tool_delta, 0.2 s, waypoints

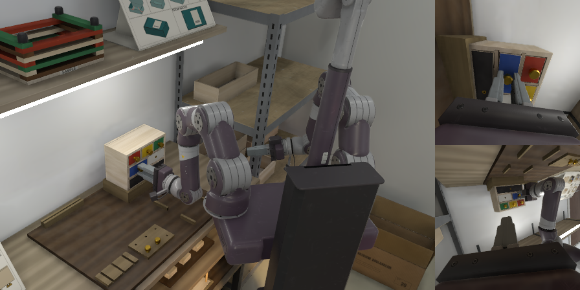R 190 831 1364, -97 26 5, -6 -1 -100, 0. L -204 905 1306, -83 1 56, 4 -100 7, 19. Base. Camera 1042, 4 51 86, 100 -8 0

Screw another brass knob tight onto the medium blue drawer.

R500500500499500500501 L501501504500500500517 B500500500
